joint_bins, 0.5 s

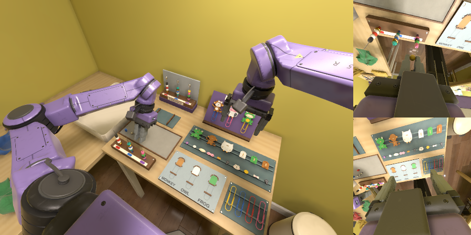R joints 134 1 57 77 114 93 -151, 487 38 286, 0 0 -100, 0 -100 0, 94. L joints 58 80 122 118 41 147 162, 341 352 151, -42 0 -91, 2 -100 -1, 15. Torso joints 770. Base. Camera 117 42 653, 57 36 -74, 53 -85 0

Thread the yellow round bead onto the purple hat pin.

128 128 128 128 128 128 128 255 127 128 129 132 131 125 134 28 128 128 128 128
